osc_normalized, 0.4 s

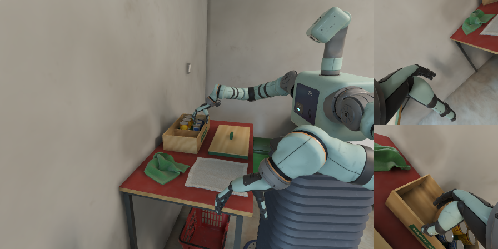R 499 -296 155, 0 0 -100, 99 -12 0, 53, tips 13 6 105, 18 72 106, 3 72 105. L 406 475 210, 0 0 -100, -98 20 0, 81, tips 13 10 103, 18 -89 104, 3 -90 105. Base. Camera 506 873 564, 6 -94 -34, -100 -6 0

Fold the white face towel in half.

[0.001, -0.009, -0.003, 0.000, 0.000, 0.000, -0.31, 0.000, 0.000, 0.000, 0.000, 0.000, 0.000, 0.000, 0.000, 0.000, 0.002, -0.009, 0.004, 0.000, 0.000, 0.000, -1.00, 0.000, 0.000, 0.000, 0.000, 0.000, 0.000, 0.000, 0.000, 0.000, 0.003, 0.210, -0.025]
